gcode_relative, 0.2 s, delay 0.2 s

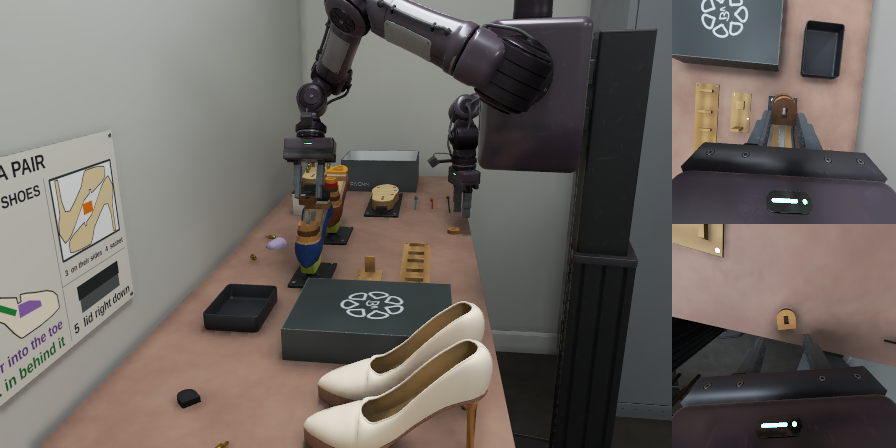R 212 -373 66, 0 1 -100, 49 -87 -1, 53. L 494 76 208, -7 37 -93, 98 18 0, 36. Base. Camera 30 1198 507, 32 -90 -29, -94 -33 -2

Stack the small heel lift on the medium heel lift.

T1 G91 G1 X1.0 Y1.3 Z0.1
T2 G91 G1 X0.9 Y1.6 Z-0.3 A0.0 B0.0 C0.0 S27.6
